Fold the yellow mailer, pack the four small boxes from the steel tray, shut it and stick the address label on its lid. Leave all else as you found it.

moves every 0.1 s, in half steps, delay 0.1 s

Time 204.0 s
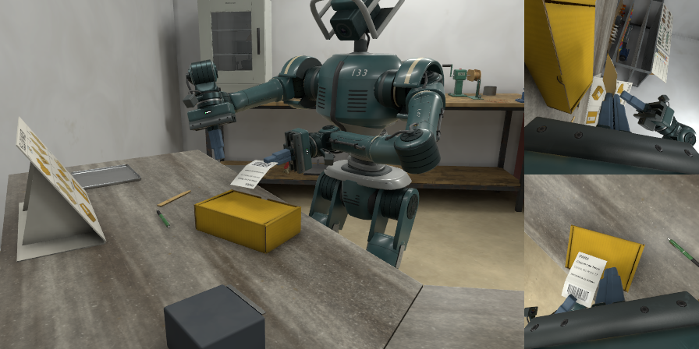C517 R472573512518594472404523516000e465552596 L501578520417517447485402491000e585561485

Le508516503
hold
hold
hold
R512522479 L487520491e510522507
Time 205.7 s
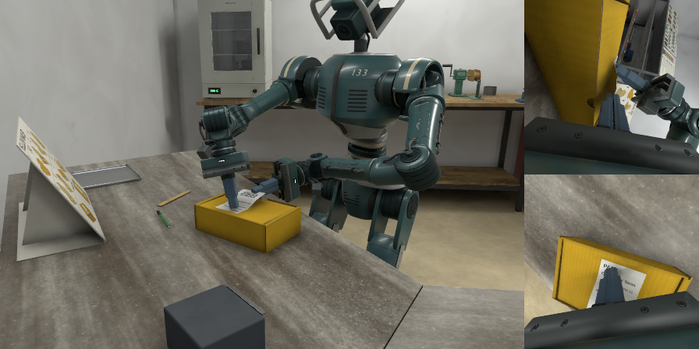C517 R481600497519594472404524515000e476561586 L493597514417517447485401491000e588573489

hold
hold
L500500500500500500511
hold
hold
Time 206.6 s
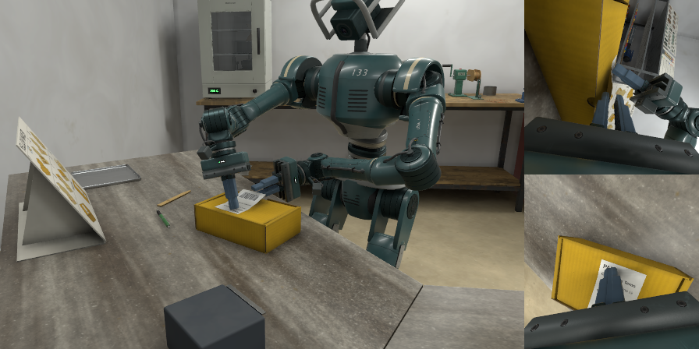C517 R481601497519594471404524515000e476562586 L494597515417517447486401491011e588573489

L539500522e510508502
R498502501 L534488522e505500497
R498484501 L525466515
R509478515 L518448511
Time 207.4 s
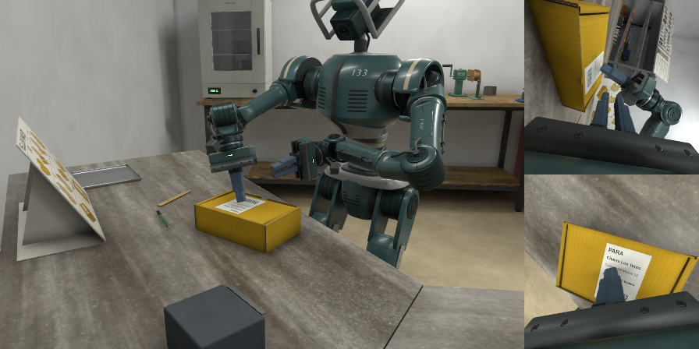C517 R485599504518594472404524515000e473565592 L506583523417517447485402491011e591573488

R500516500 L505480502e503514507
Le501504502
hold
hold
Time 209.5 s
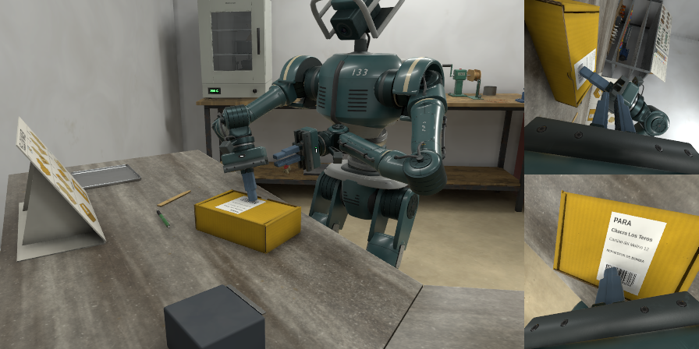C517 R492601512519594471404524515000e470569599 L507578524417517447486401491011e593576490

R499444503 L490478489500500500529e503512507
R489424514 L489474490e499502503
R479428530 L489472490500500500533
R468438541 L489472490
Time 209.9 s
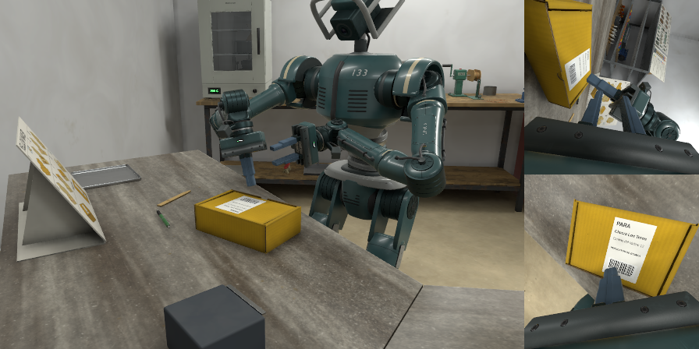C517 R490590514519594472404524516000e469565598 L505573522417517447485402491035e593577490

R464440545501500502500 L491474491e496498500
R464442550 L495484494e500506504
R469444547500500500514
R488460536e481474526
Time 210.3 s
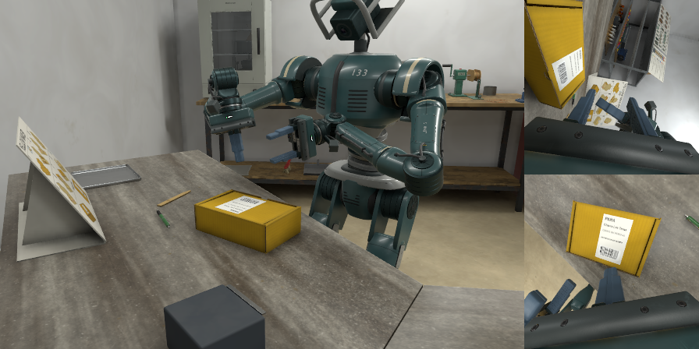C517 R483576524518594471404523516000e463559605 L504569520417518447485402490055e592576490

R509476524502500499525e483470521
R521482521e489478514
R523480520500500500521
R521480521
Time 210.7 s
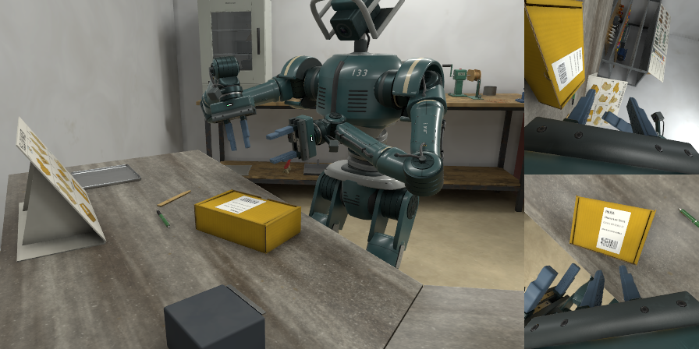C517 R485570530518594472404523516032e460554609 L504569520417518447485402491055e592576490

R520482519500500500519e493484510
R520482519e493482510
R517482518e493482510
R510490513e494482507
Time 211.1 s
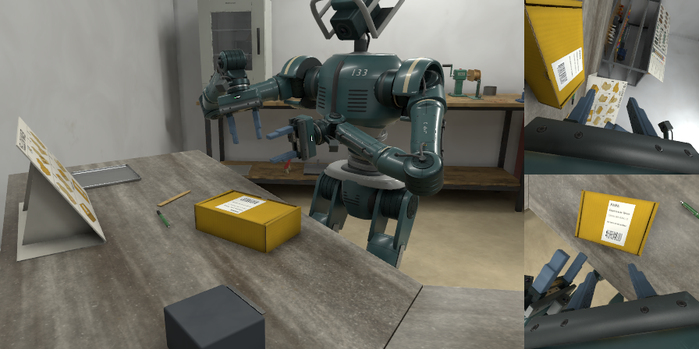C517 R489566534518594471404523516055e458551612 L504569520417517447485402491055e592576490

hold
R500500500
hold
hold
hold
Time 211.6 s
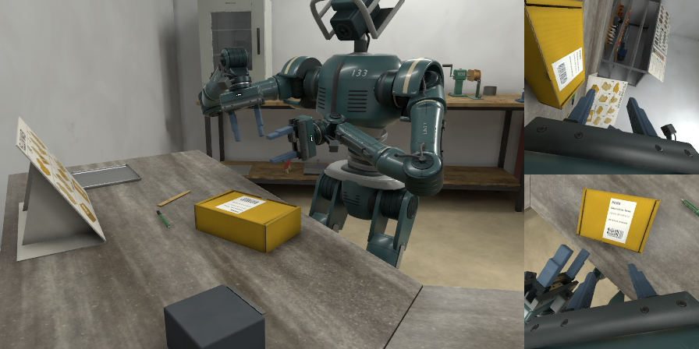C517 R490565535518594471404523516055e458549613 L504569520417517447485402491055e592577490

hold
L501500502
hold
hold
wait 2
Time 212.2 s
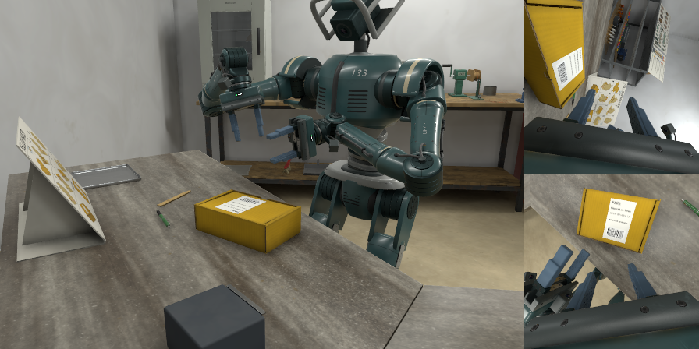C517 R490565535518594471404523516055e458549613 L504569520417517447485402491055e592577490

hold
hold
hold
hold
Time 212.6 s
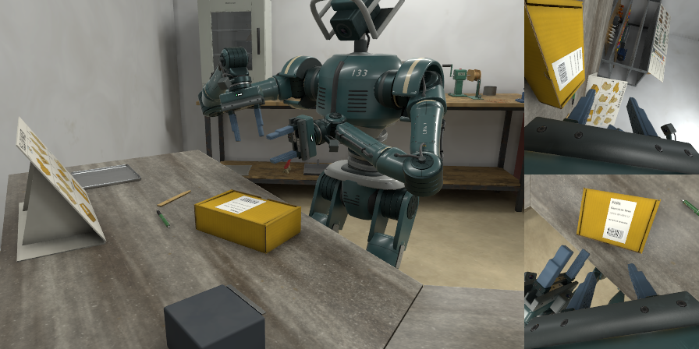C517 R490565535518594471404523516055e458549613 L504569520417518447485402491055e592577490

hold
hold
hold
hold
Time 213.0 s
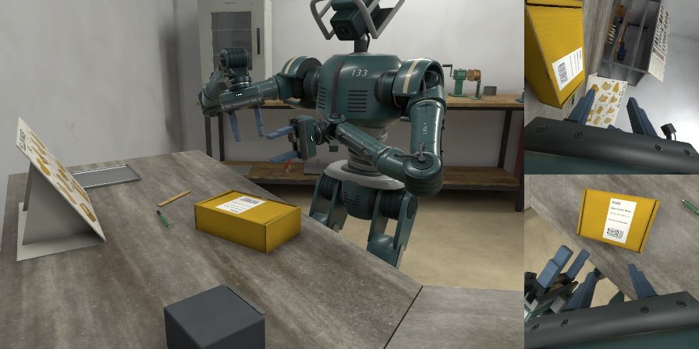C517 R490565535518594471404523516055e458549613 L504569520417518447485402491055e592577490

done
